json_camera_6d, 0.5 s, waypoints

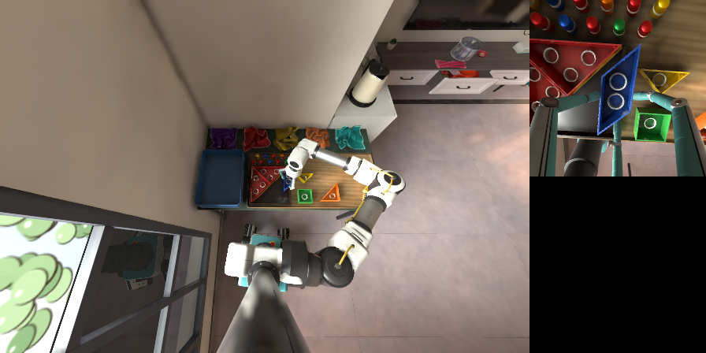R 151 25 1076, 0 36 93, 90 41 -17, 62, tips 0 -41 199, 32 17 199, -30 17 199. Base. Camera 1830, 0 -36 -93
{"arm": {"position": [0.151, 0.025, 1.076], "rotation": [0.445, -0.835, 0.323, 0.895, 0.413, -0.165], "gripper": 0.062, "thumb": [0.000, -0.041, 0.199], "index": [0.032, 0.017, 0.199], "middle": [-0.030, 0.017, 0.199]}, "base": [0.000, 0.000, 0.000]}

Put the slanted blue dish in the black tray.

{"arm": {"position": [0.126, 0.023, 1.079], "rotation": [0.435, -0.840, 0.324, 0.900, 0.404, -0.162], "gripper": 0.046, "thumb": [0.000, -0.026, 0.197], "index": [0.023, 0.004, 0.196], "middle": [-0.026, 0.007, 0.197]}, "base": [0.000, 0.000, 0.000]}
